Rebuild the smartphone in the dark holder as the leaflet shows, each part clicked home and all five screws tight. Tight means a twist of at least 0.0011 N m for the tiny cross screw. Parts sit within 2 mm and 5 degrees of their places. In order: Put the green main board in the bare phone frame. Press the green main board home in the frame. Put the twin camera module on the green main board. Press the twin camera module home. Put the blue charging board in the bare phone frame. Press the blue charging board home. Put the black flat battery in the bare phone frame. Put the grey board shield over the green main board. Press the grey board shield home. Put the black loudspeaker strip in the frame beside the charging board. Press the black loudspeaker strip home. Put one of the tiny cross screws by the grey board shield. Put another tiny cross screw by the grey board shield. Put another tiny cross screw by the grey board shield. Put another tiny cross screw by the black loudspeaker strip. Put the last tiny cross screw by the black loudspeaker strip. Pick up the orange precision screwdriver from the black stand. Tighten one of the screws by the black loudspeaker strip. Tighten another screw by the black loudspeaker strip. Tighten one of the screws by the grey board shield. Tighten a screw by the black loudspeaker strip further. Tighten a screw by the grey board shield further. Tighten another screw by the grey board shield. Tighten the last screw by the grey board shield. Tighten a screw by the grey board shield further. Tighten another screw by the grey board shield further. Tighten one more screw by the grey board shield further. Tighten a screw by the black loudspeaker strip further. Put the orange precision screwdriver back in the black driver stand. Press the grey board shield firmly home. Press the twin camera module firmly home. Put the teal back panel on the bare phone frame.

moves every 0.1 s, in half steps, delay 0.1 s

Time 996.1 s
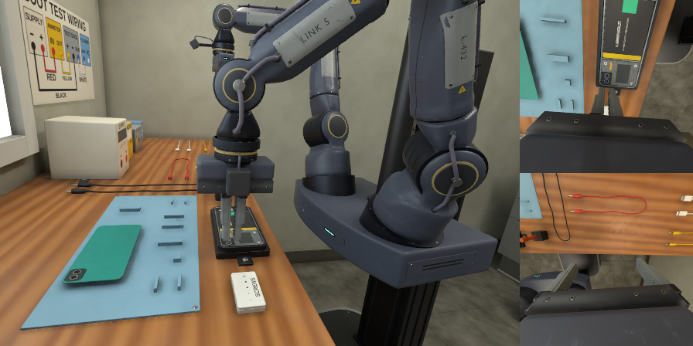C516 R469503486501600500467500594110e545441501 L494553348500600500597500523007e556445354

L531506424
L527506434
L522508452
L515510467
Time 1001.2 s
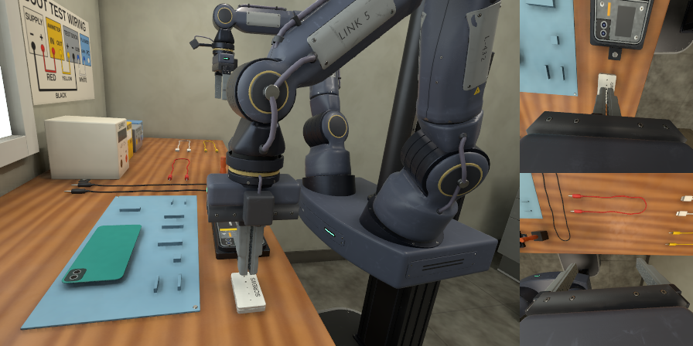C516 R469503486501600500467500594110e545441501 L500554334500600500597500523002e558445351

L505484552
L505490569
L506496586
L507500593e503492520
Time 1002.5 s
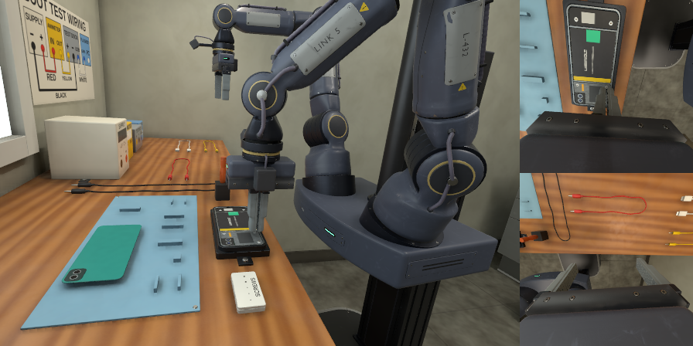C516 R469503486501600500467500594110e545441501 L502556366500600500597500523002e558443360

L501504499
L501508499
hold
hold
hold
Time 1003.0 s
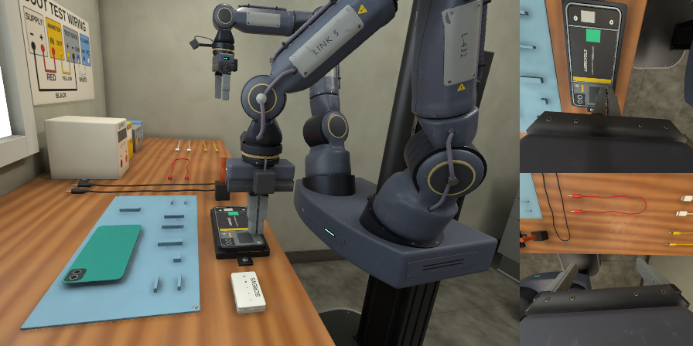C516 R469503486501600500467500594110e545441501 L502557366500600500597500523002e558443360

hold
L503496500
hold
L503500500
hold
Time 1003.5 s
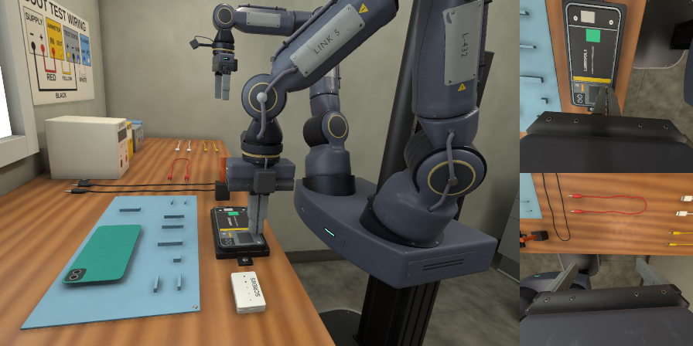C516 R469503486501600500467500594110e545441501 L503557366500600500597500523002e558443360

hold
hold
L501502499
L500504500500500500507
hold
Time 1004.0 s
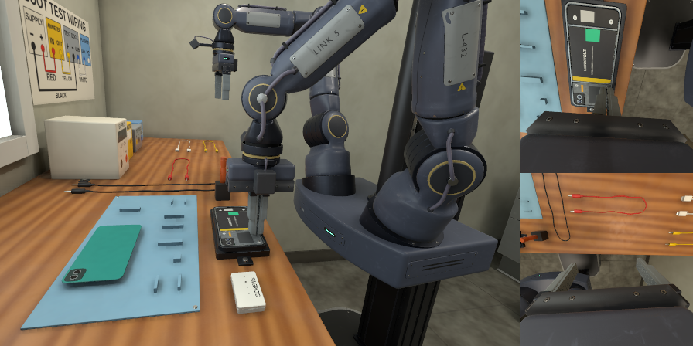C516 R469503486501600500467500594110e545441501 L502557366500600500597500523002e557443360

hold
hold
hold
hold
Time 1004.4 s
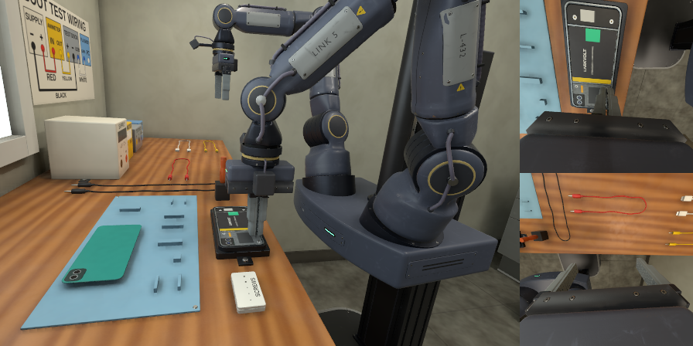C516 R469503486501600500467500594110e545441501 L502557366500600500597500523008e557443360

hold
hold
L503492500
L503484494
L501478467
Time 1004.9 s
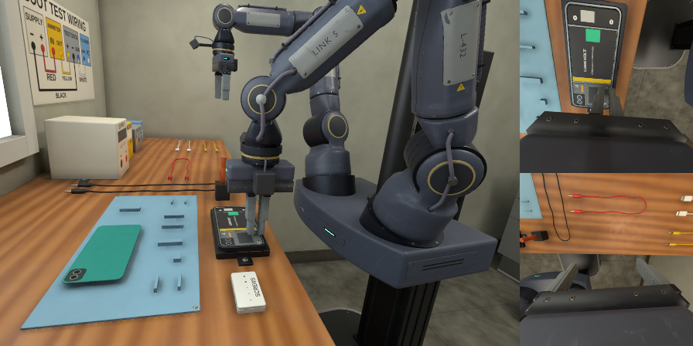C516 R469503486501600500467500594110e545441501 L502556366500600500597500523008e558443360

L497478434
L497486405
L497494394
L498502395
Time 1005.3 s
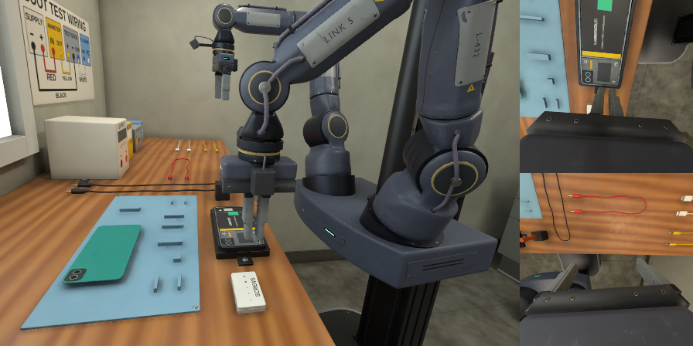C516 R469503486501600500467500594110e545441501 L501553349500600500597500523008e560443354

L497506408
L499510432
L499512455
L500508477499500501500
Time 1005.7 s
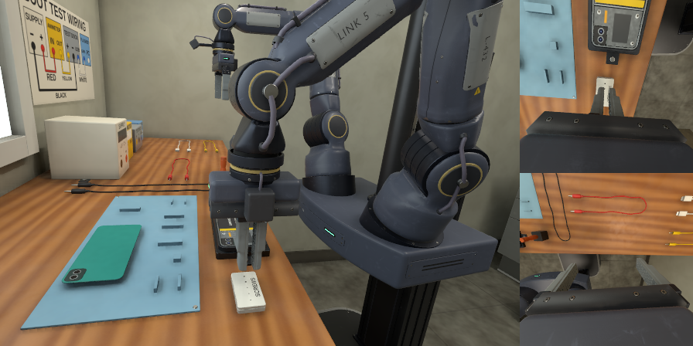C516 R469503486501600500467500594110e545441501 L500555334501600500597499523008e558446350

hold
hold
hold
L501514501
L501526501
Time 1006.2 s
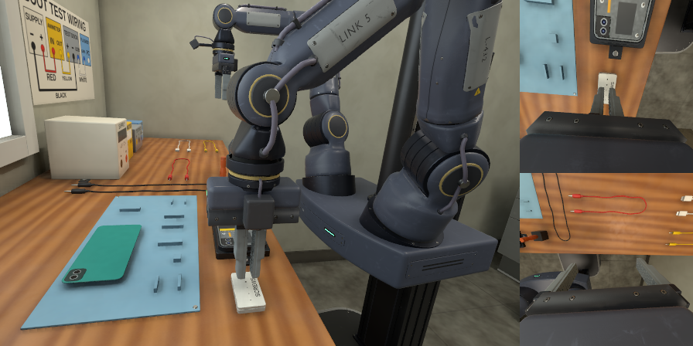C516 R469503486501600500467500594110e545441501 L500556333500600500597500523008e557446349

L503524503
L501512501
hold
hold
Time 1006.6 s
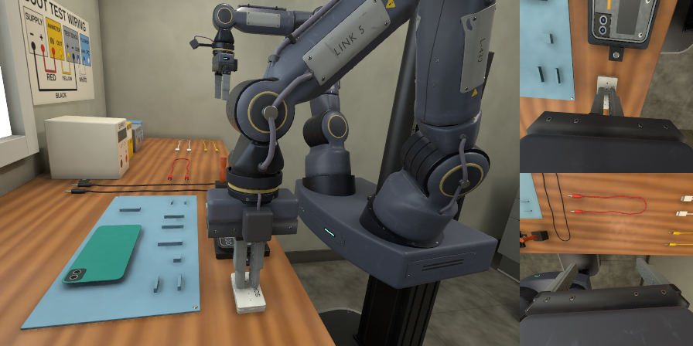C516 R469503486501600500467500594110e545441501 L500560334500600500597500523008e555447349

hold
L501500501500500500503
L501500501500500500503
L501500501500500500503
L501500499500500500495
L501500499
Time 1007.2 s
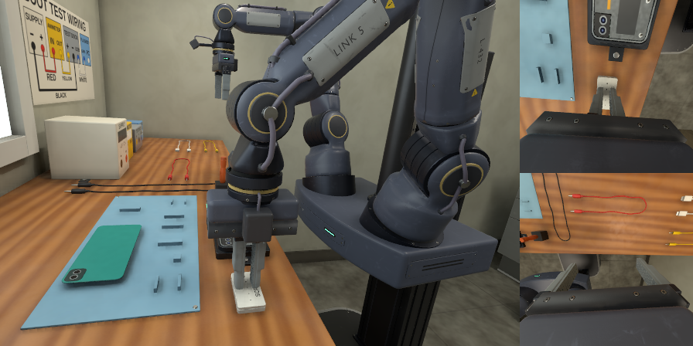C516 R469503486501600500467500594110e545441501 L500560334500600500597500523011e555447349

hold
hold
hold
hold
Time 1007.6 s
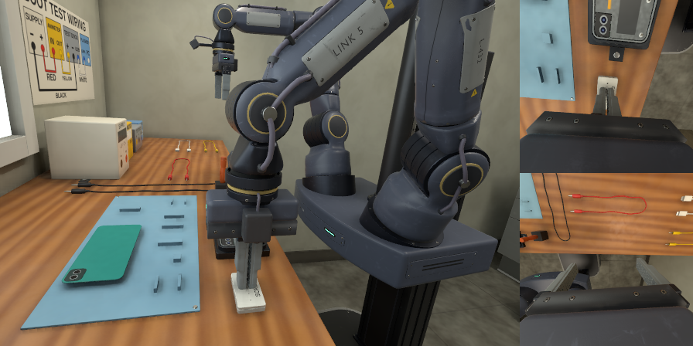C516 R469503486501600500467500594110e545441501 L500560333500600500597500523003e555447349

hold
L503500500500500500505
hold
L503500500500500500503
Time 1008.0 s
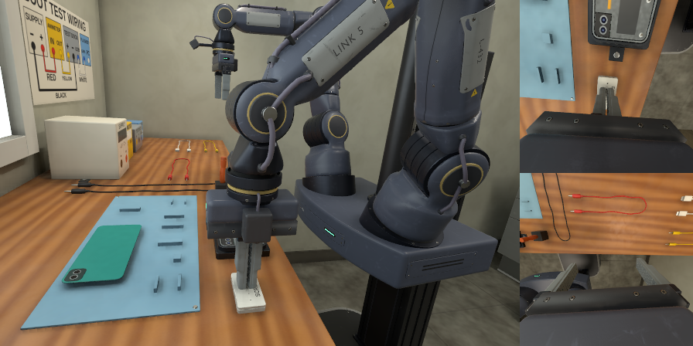C516 R469503486501600500467500594110e545441501 L500560333500600500597500523003e555447349

hold
hold
hold
hold
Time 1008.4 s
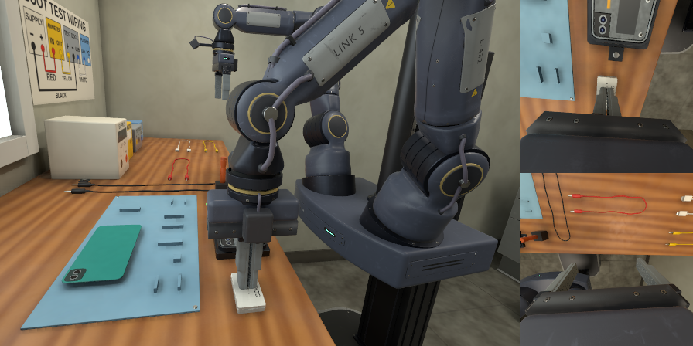C516 R469503486501600500467500594110e545441501 L500560333500600500597500523002e555447349

hold
L501498501
hold
hold
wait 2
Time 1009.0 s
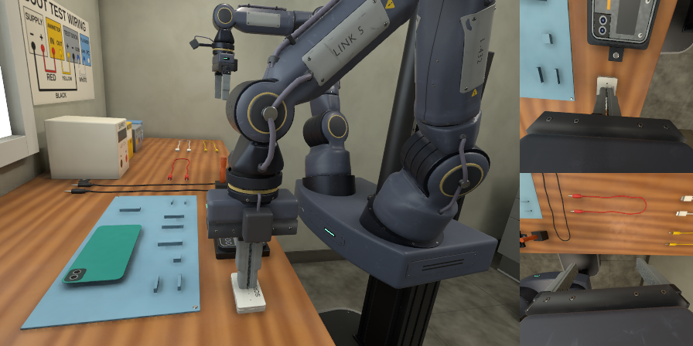C516 R469503486501600500467500594110e545441501 L500560334500600500597500523002e555447349

hold
L501496499
hold
hold
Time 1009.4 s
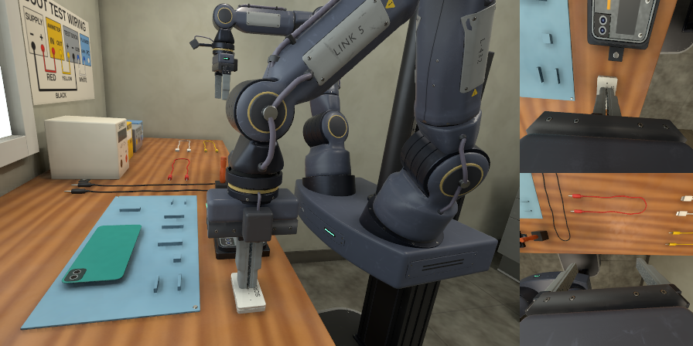C516 R469503486501600500467500594110e545441501 L500559333500600500597500523002e555447349

L501500501
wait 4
L503500497
hold
L501502499
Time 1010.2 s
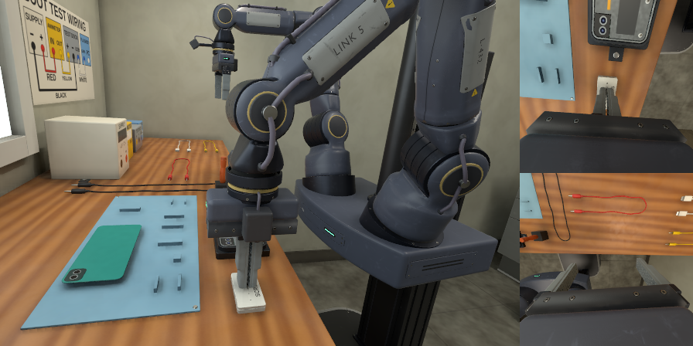C516 R469503486501600500467500594110e545441501 L500560333500600500597500523002e555447349

hold
hold
L501498501
hold
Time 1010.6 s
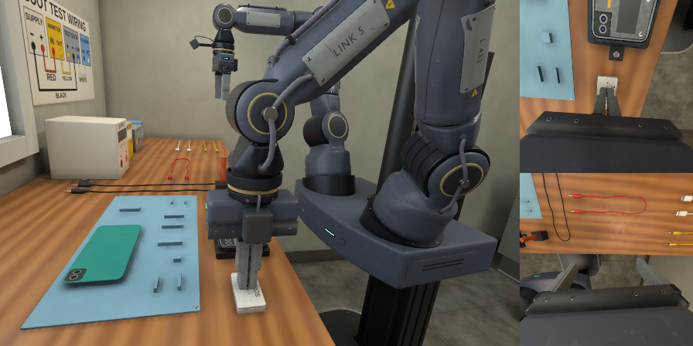C516 R469503486501600500467500594110e545441501 L500560333500600500597500523002e555447349

L501496501
L501492501
L501486501
L501482501
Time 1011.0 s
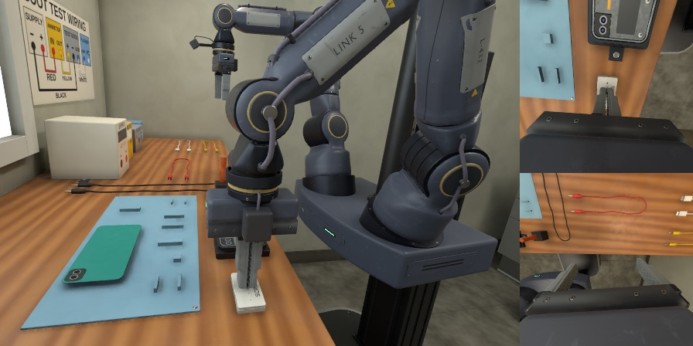C516 R469503486501600500467500594110e545441501 L500559334500600500597500523002e556447349

L499478513
L496478524
L496484521
hold
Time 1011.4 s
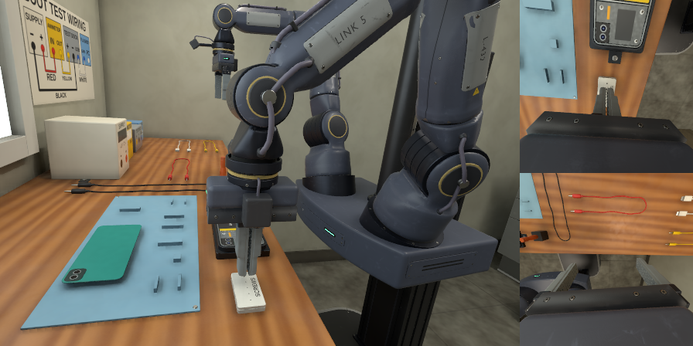C516 R469503486501600500467500594110e545441501 L500555337500600500597500523002e558446351

hold
L503500500
L503498503
L499492513
L492486528
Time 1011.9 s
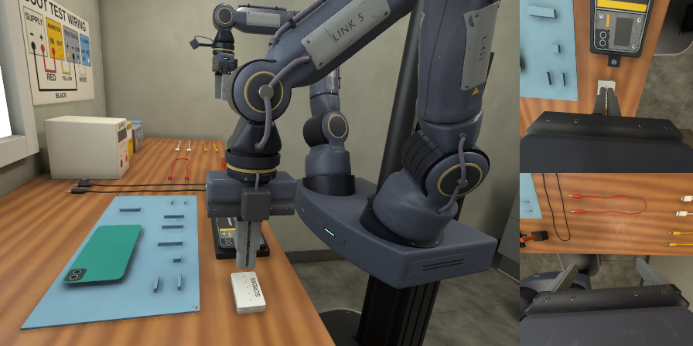C516 R469503486501600500467500594110e545441501 L499555337500600500597500523002e558445351

L485486550
L480490567
L476494582
L473496591
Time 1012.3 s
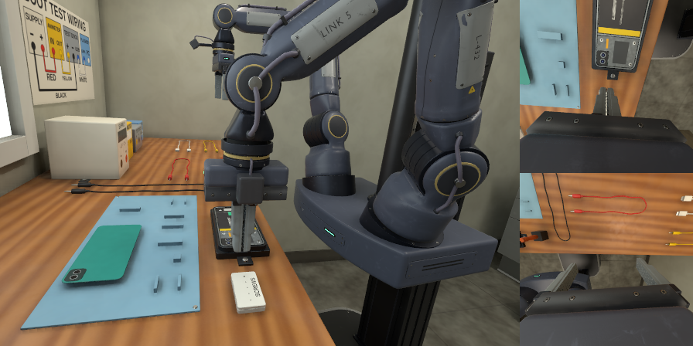C516 R469503486501600500467500594110e545441501 L496552348500600500597500523002e556445356

L471498597
L469502598
L469504598
L471506597
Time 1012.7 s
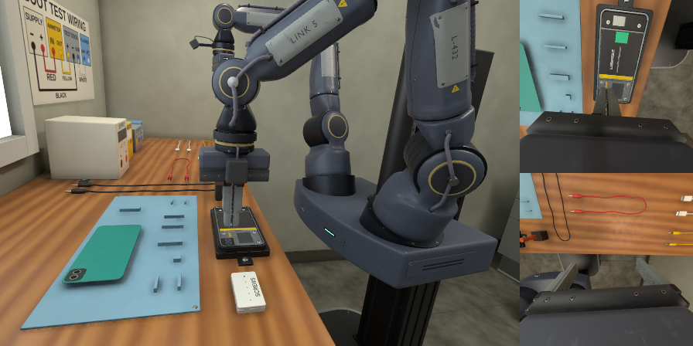C516 R469503486501600500467500594110e545441501 L490552368500600500597500523002e550445364

L475506587501500501500
L477508575
L484510554
L491512536
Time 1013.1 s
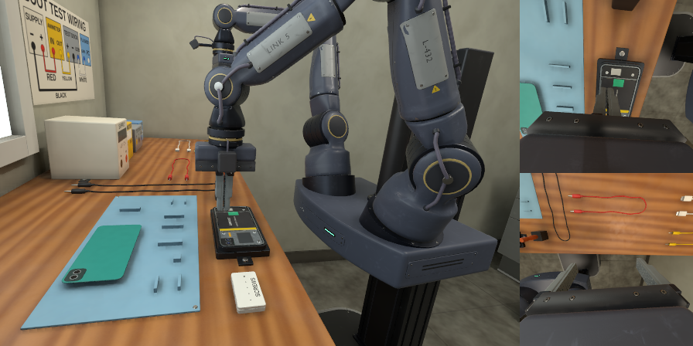C516 R469503486501600500467500594110e545441501 L485554385500600500597500523002e544447372

L496508518
hold
hold
hold
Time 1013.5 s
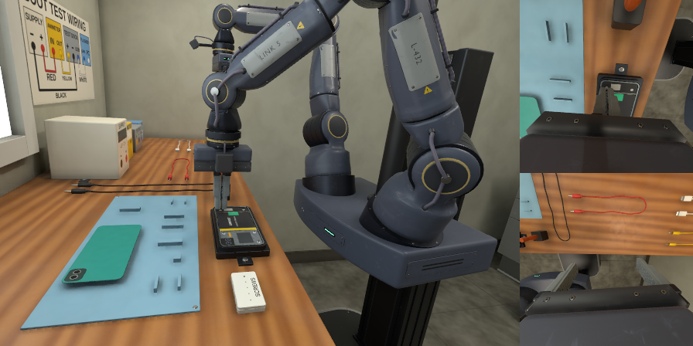C516 R469503486501600500467500594110e545441501 L483556389500600500597500523002e543448374

hold
hold
L503500497
hold
hold
L501498499
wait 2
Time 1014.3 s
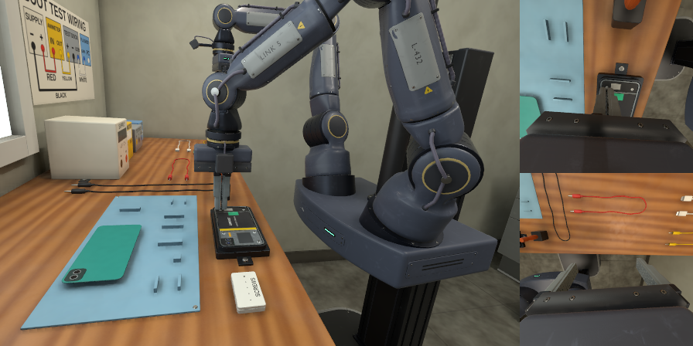C516 R469503486501600500467500594110e545441501 L483556388500600500597500523002e543448374

L503502500
L503506500
L503506500
hold
hold
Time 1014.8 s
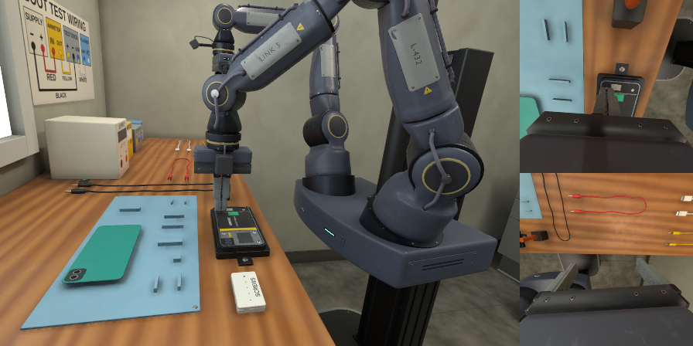C516 R469503486501600500467500594110e545441501 L483557388500600500597500523002e542448374

hold
L504498499
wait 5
L500498500
hold
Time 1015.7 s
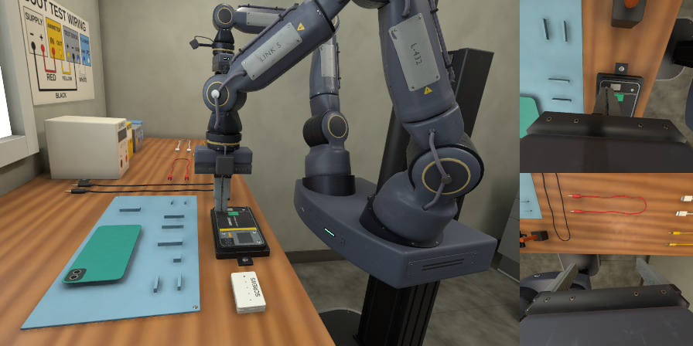C516 R469503486501600500467500594110e545441501 L484557388500600500597500523002e543448374

L503500500
L503502500
hold
hold
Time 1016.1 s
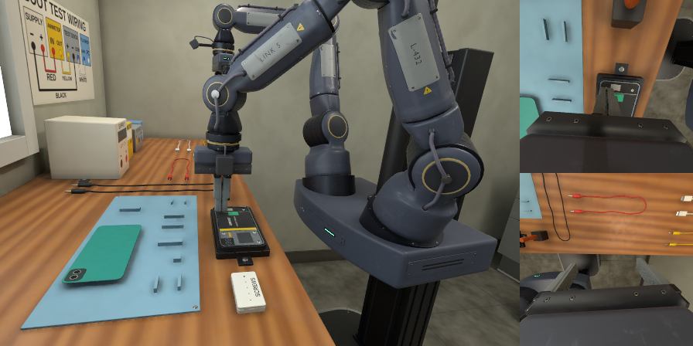C516 R469503486501600500467500594110e545441501 L484557388500600500597500523002e542448374

hold
L503500500
L503502500500500500507
hold
hold
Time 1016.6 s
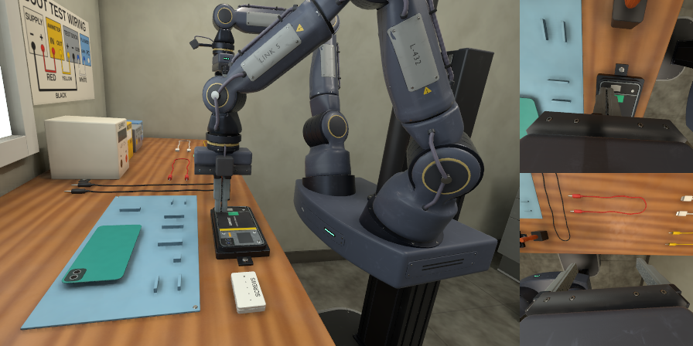C516 R469503486501600500467500594110e545441501 L484557389500600500597500523002e542448374

L501500499
hold
hold
L501492499
L504484493
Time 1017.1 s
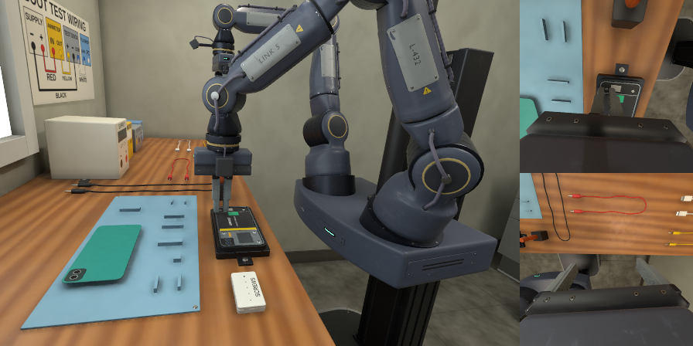C516 R469503486501600500467500594110e545441501 L484557388500600500597500523008e542448374

L512478470
L522480440
L530486412e534488447
L535492398
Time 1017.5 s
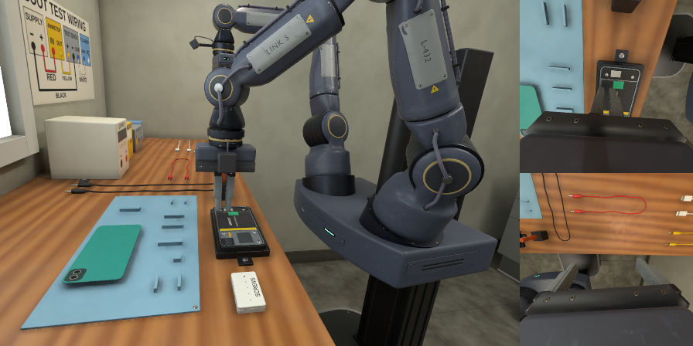C516 R469503486501600500467500594110e545441501 L487554378500600500597500523008e547446367

L535496395
L535498395
L536500393
L535502395
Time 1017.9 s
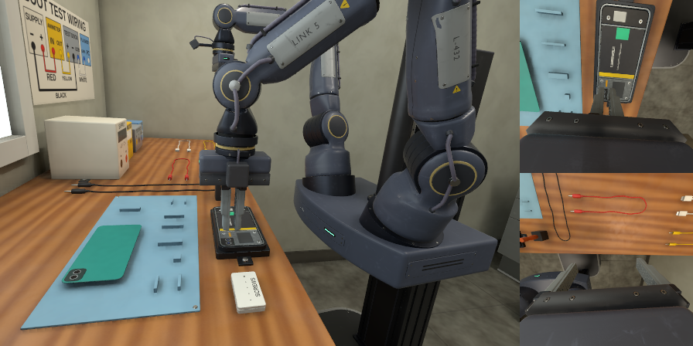C516 R469503486501600500467500594110e545441501 L494553356500600500597500523008e554445357

L532504403
L528506419
L522508437
L515510459
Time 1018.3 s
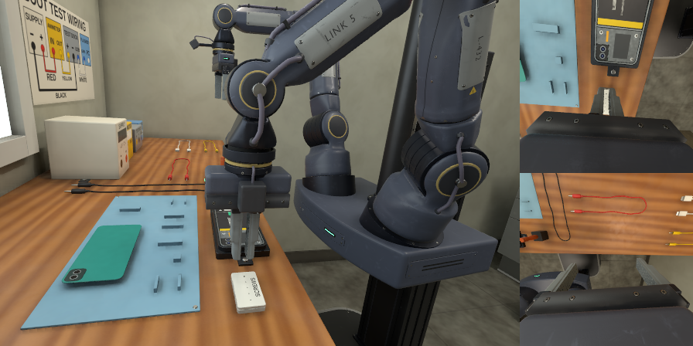C516 R469503486501600500467500594110e545441501 L499555339500600500597500523008e558445351

L508506480
hold
hold
hold
hold
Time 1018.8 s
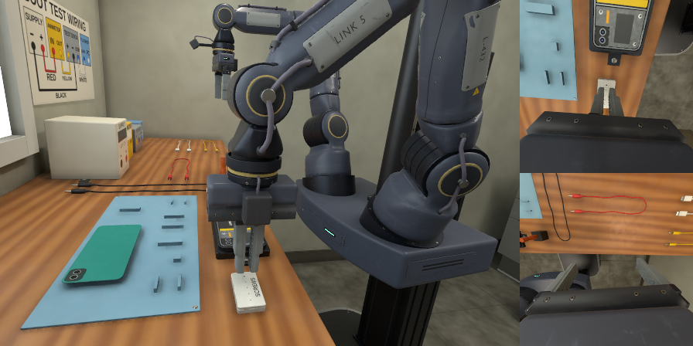C516 R469503486501600500467500594110e545441501 L500556336500600500597500523008e558446350

hold
L501500501
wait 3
L501512501
L500524500
L500522500
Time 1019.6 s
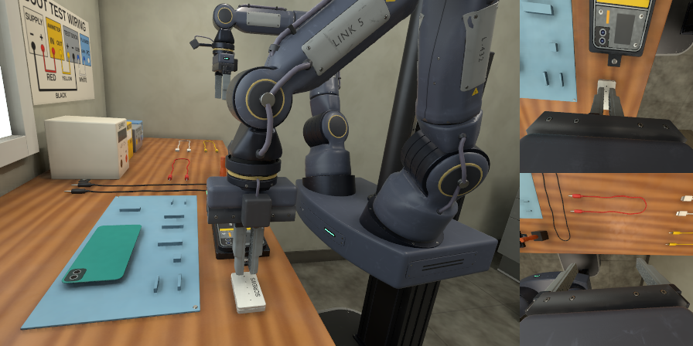C516 R469503486501600500467500594110e545441501 L500558337500600500597500523008e556447350

L501512499
L503504500
hold
L501500501
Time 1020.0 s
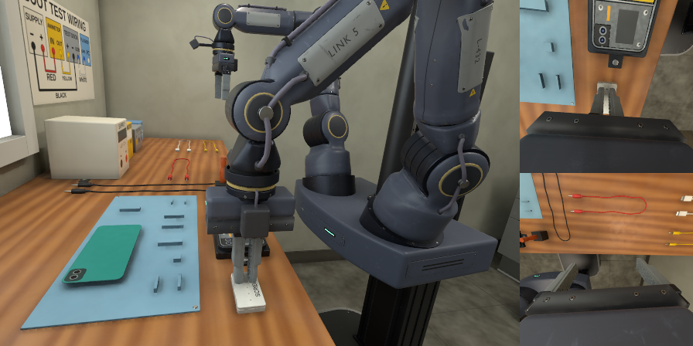C516 R469503486501600500467500594110e545441501 L500560336500600500597500523008e555447350

L501500501499500501503
L501500501500500500503
L501500501500500500503
L503500500500500500503
L501500501500500500497
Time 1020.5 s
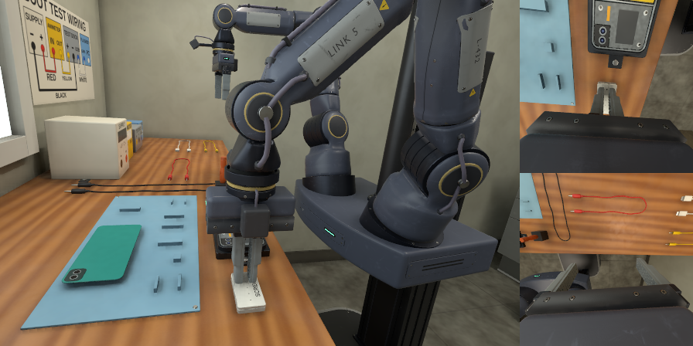C516 R469503486501600500467500594110e545441501 L500560337500600500597500523011e555447350

hold
hold
L503500500
hold
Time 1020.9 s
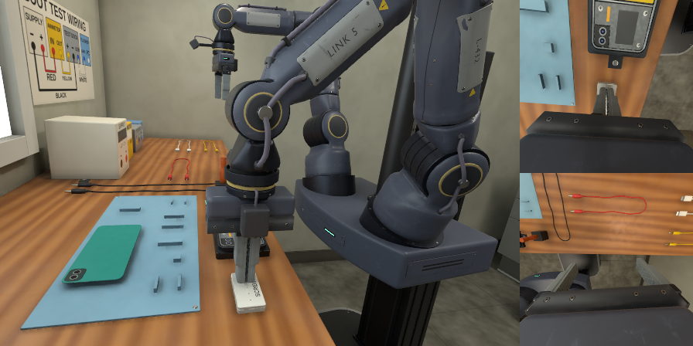C516 R469503486501600500467500594110e545441501 L500560337500600500597500523002e555447350

hold
hold
hold
L501498501
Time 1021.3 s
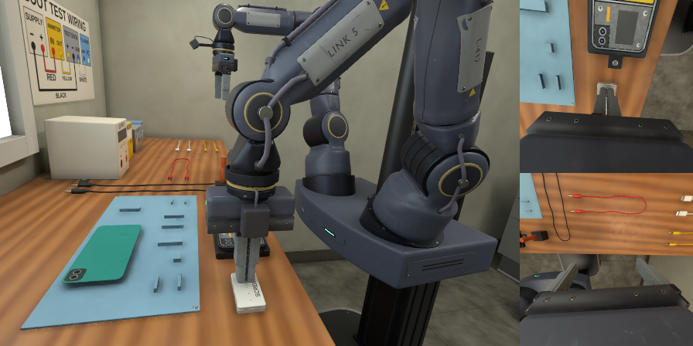C516 R469503486501600500467500594110e545441501 L500560337500600500597500523002e555447350

hold
hold
hold
hold
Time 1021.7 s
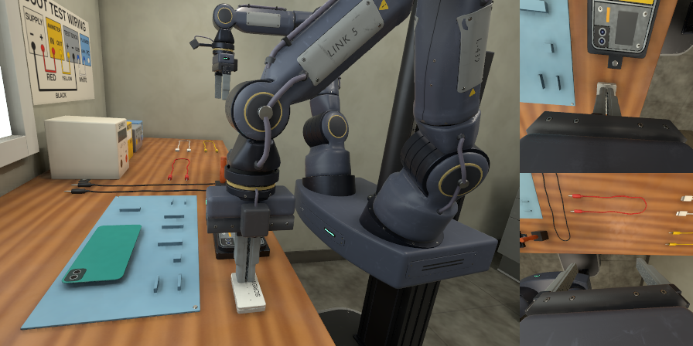C516 R469503486501600500467500594110e545441501 L500560337500600500597500523002e555447350

L501496499
hold
hold
L501500501
hold
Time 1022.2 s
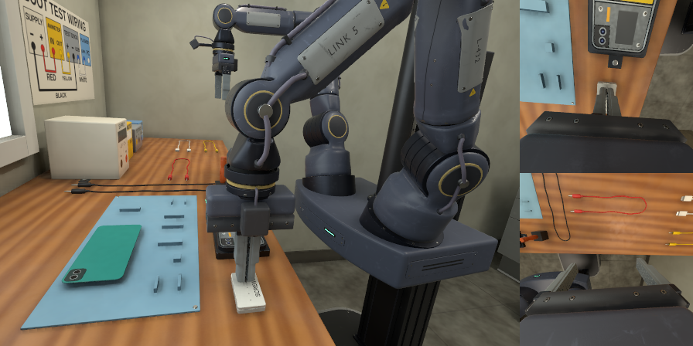C516 R469503486501600500467500594110e545441501 L499560337500600500597500523002e555447350

hold
hold
L503500497
hold
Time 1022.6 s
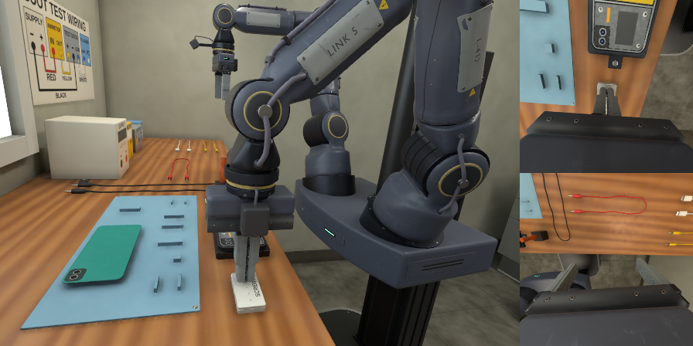C516 R469503486501600500467500594110e545441501 L500560337500600500597500523002e555447350

L503502500
hold
hold
hold
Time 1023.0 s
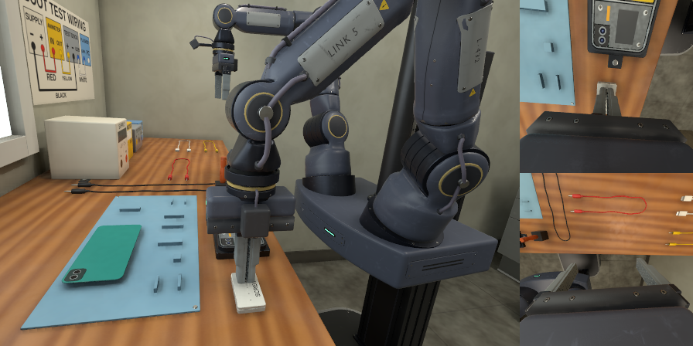C516 R469503486501600500467500594110e545441501 L500560336500600500597500523002e555447350

L501498501
L500496503
L501492501
L501486501
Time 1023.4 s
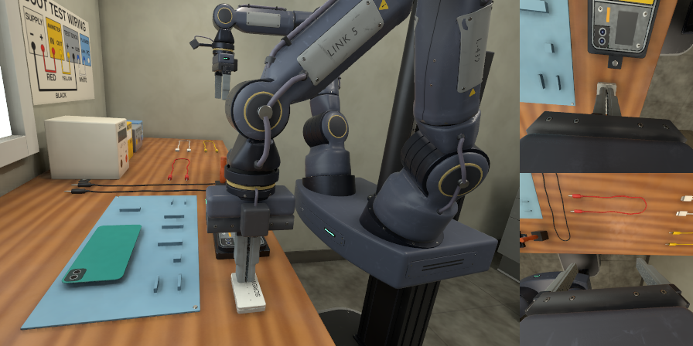C516 R469503486501600500467500594110e545441501 L499559337500600500597500523002e555447350

L501482501
L499478513
L495478523
L496484521
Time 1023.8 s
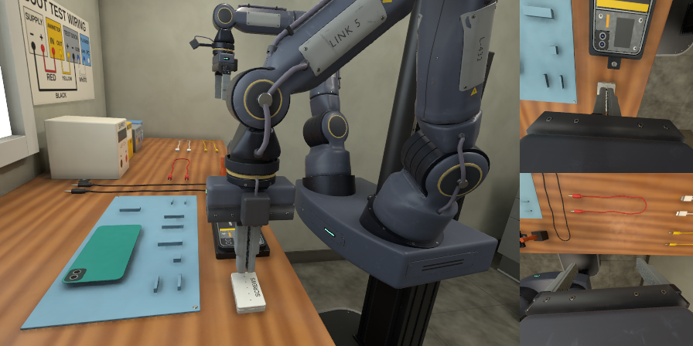C516 R469503486501600500467500594110e545441501 L499555339500600500597500523002e557446352

hold
hold
hold
hold
L502492513
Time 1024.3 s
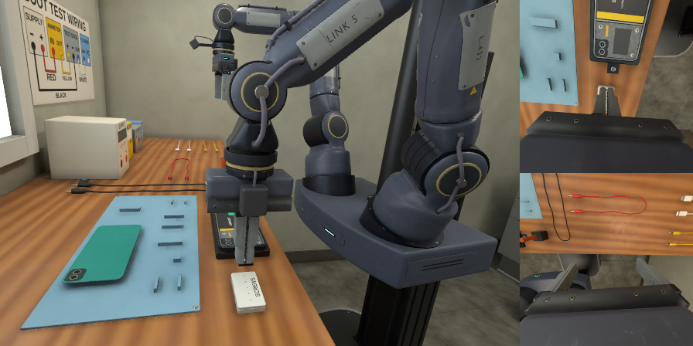C516 R469503486501600500467500594110e545441501 L499555340500600500597500523002e557445352

L501486528
L498484551
L497490567
L496494582
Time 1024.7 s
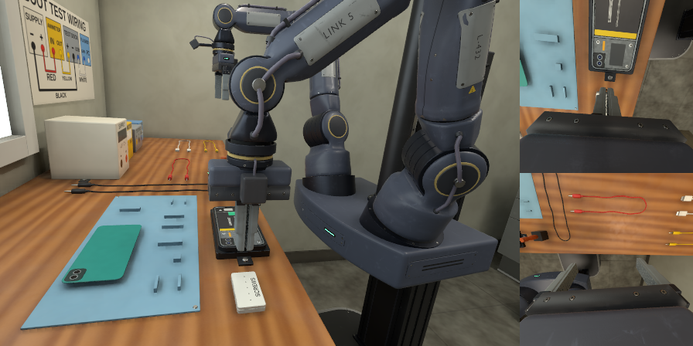C516 R469503486501600500467500594110e545441501 L498552349500600500597500523002e558444355

L495496592
L496498599
L496502599
L496504596
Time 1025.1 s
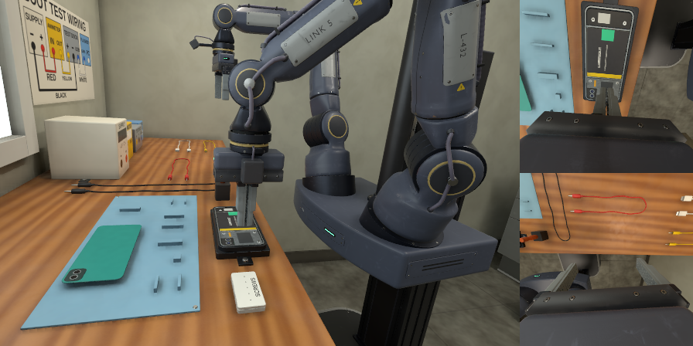C516 R469503486501600500467500594110e545441501 L497552369500600499597500523002e556443362

L495506595
L494508586
L497510575
L500510555501500501500
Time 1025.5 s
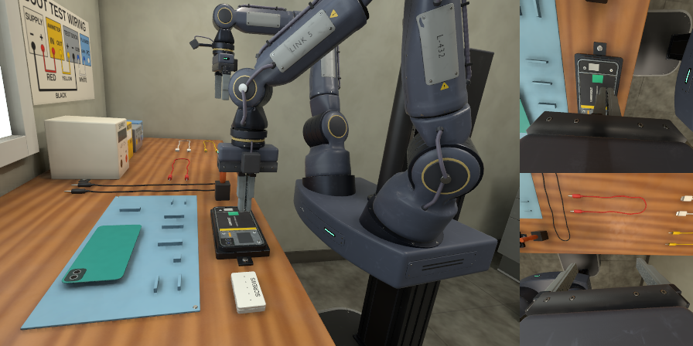C516 R469503486501600500467500594110e545441501 L496554387500600499597500523002e552443371

L499510535
L500508517
hold
hold
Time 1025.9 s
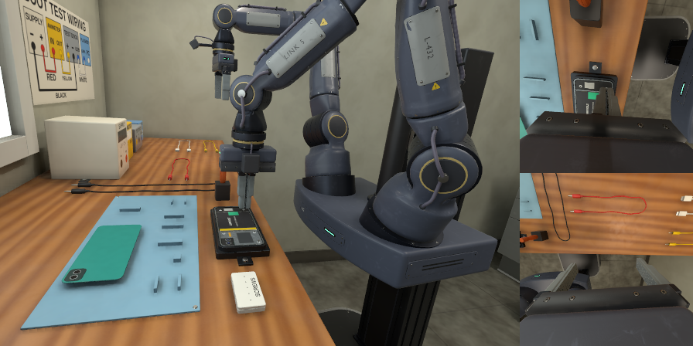C516 R469503486501600500467500594110e545441501 L496556392500600500597500523002e550444373

hold
hold
hold
L503498497
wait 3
